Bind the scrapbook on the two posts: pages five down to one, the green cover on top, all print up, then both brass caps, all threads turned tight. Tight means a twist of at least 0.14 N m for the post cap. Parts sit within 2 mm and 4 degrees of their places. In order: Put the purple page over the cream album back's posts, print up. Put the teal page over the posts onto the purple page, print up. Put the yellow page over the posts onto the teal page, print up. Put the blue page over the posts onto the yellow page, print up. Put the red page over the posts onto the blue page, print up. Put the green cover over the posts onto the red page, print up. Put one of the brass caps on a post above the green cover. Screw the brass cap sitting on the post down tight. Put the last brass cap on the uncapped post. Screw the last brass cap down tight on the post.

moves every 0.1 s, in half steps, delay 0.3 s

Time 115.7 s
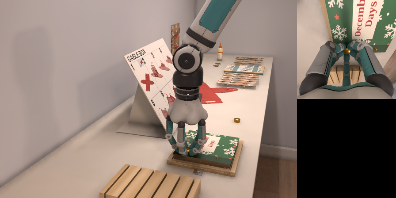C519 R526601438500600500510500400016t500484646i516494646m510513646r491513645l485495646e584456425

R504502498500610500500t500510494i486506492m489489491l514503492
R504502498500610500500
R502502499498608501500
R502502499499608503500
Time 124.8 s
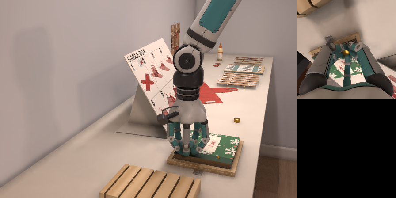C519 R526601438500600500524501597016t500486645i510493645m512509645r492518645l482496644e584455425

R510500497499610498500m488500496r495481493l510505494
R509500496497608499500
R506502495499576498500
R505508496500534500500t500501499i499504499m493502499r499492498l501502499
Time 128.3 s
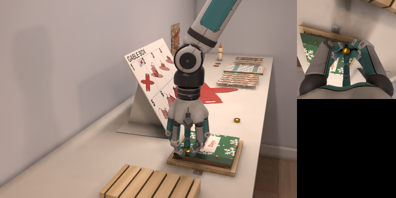C519 R526601438500600500451500587026t500480647i520494647m512517647r487518647l480493647e584455425

Rt500501499i498500499m498498499r500499500l502501499
Rt500507498i493502496m496494496r503496497l508503496
Rt500511495i488504492m493491492r507491493l514505492
Rt500512494i484505490m491487490r509488491l517506490
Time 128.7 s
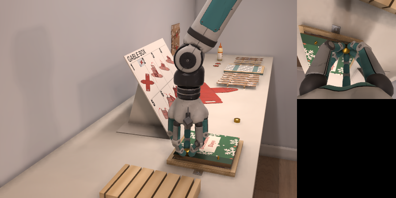C519 R526601438500600500451500587019t500480647i516495648m510513648r490514647l482494648e584455425

R503500501500532500500r508489492
R503500501500574500500m491488492
R503500501500600500500t500511495l516503492
R503500501500608500500i486508492m489490492r505487493l517500492
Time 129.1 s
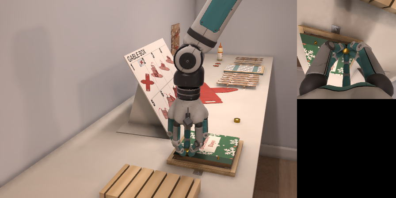C519 R526601438500600500452500587016t500483646i515495646m509512646r491513646l483495646e584455425

R503500501500608500500i488511492m486492492r502485493l517496492
R504500503498608501500i489512492m485494492r500484493l519492492
R504498500498608501500i490513492m485495493r498483493l520488492
R504498500500608500500m485497493r497483493
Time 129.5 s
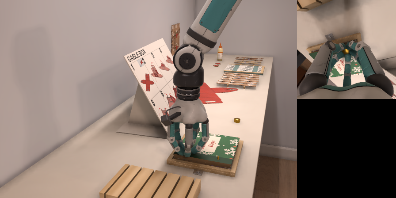C519 R526601438500600500515500599016t500483646i513492646m512508646r495515645l482501646e584455425

R504500498502608499500
R501500497500610500500i489508493m486497494r496484494l521490490
R499502498501596502500
R498502501501556502500t500512493i487502493m491491493r499486494l519497490
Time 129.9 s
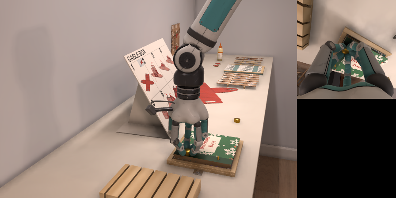C519 R527601439500600499581500559015t500482647i514496646m510508645r496514645l482500647e584455425

Ri486500493m494488493r504487493l514508492
R501500502500504500500i486499493m493487492r508489493l511511493
Ri486499493r509489493l511512493
Ri485498492m493487492l511513492
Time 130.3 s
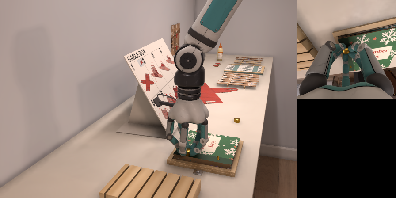C519 R527601438500600500600500500017t500483646i515500646m506514646r487510646l488487645e584455425

R503498501
Ri485497493m494486492r510489492l511514492
Ri484497492m494485492l510515492
Ri484496492m495485492r511490492l510516492
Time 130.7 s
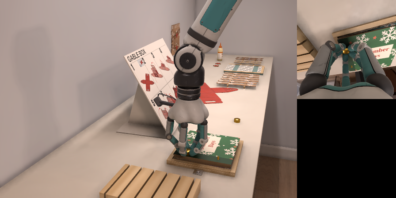C519 R527601438500600500600500498017t500483646i515499646m506514646r487511646l487489646e584455425

R503498501l510517492
Rl509518492
hold
Rm495485491l513511491
Rt500509495i487501493m495488493r509492493l512503493
R501498502500496500500t500504498i494500498m498495498r503496498l505500498
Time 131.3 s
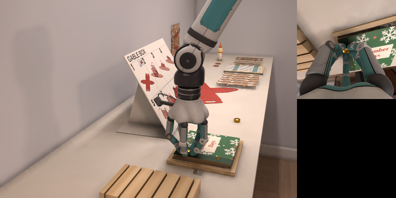C519 R527601438500600500600500498016t500483646i515496646m508513647r489512646l484495647e584455425

R499500503500492500500t500501500i500501500m500501500r499500500l500498500
R499494503t500500499i500500499l499499500
R501486502i500499500m501501500r500501500
R504472505500496500500t500499500i500499500r500501500l500499500
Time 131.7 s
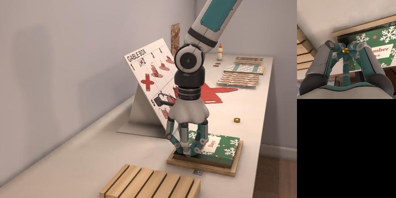C519 R527601438500600500600500499017t500482646i516495647m508513646r489512646l483500646e584455425

R509458509500490500500t500497501i502499500m502501500r499502500l498499500
R524450526500472500500t500494501i507497500m505506500r497505500l495496500
R539450548500454500500t500495500m506506500r497506500l495495500
R553460568500436500500r498505500
